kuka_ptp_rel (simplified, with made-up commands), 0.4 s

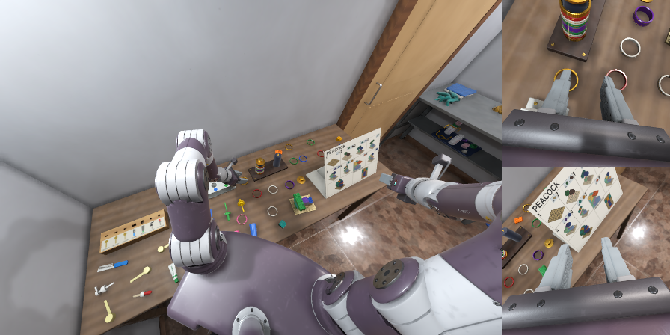R joints 30 5 7 129 97 21 60, 462 -325 419, 71 1 -70, 1 -100 0, 43. L joints 27 36 58 77 108 40 12, 476 247 118, 56 -40 -73, -60 -80 -1, 43. Torso joints 817. Base. Camera 12 25 904, 56 20 -80, 34 -94 0

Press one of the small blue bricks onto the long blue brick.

R: PTP_REL {A1 0.01, A2 0.02, A3 0.04, A4 -0.03, A5 0.06, A6 0.01, A7 -0.07}
L: PTP_REL {A1 13.18, A2 7.43, A3 -8.83, A4 -3.60, A5 -13.49, A6 1.41, A7 7.88}
